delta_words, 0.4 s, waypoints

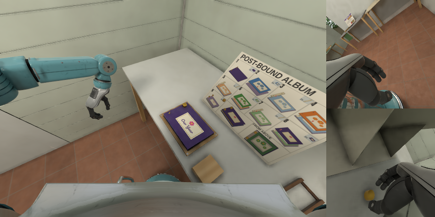R 630 482 289, 14 97 19, -79 0 61, 38, tips 15 21 124, 24 73 125, 6 74 125. L -287 433 294, 0 100 0, 52 0 86, 33, tips 15 -23 124, 24 -70 125, 7 -71 126. Base. Head 0 54. Camera 1361, 0 81 58, 100 0 0

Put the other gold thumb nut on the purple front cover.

R down 22 tipaway 0 close 1t500500500i500500500 L right 0 close 1t500500500i500500500m500500500 B500500500
